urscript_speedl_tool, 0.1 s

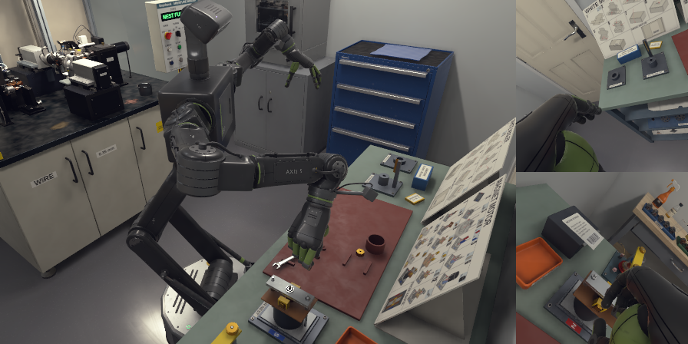R 118 626 601, 0 100 0, -48 0 -87, 6, tips 18 32 106, 18 62 108, 7 43 74, -10 41 66, -22 40 59. L 166 469 1376, 0 100 0, -99 0 15, 96, tips 15 12 123, 21 -106 124, 4 -106 125, -13 -107 122, -28 -104 102. Base. Camera 775, -1 53 85, 100 1 0

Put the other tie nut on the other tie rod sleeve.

speedl(in_tool([0.002, -0.072, 0.023, 0.01, 0.00, -0.89]), a=5) # right
rq_move(239) # right
set_thumb([0.000, 0.000, 0.000]) # right
set_index([0.000, 0.000, 0.000]) # right
set_middle([0.000, 0.000, 0.000]) # right
set_ring([0.000, 0.000, 0.000]) # right
set_little([0.000, 0.000, 0.000]) # right
speedl(in_tool([0.000, 0.000, 0.000, 0.00, 0.00, 0.00]), a=5) # left
rq_move(0) # left
set_thumb([0.000, 0.000, 0.000]) # left
set_index([0.000, 0.000, 0.000]) # left
set_middle([0.000, 0.000, 0.000]) # left
set_ring([0.000, 0.000, 0.000]) # left
set_little([0.000, 0.000, 0.000]) # left
set_base([0.000, 0.000, 0.00])
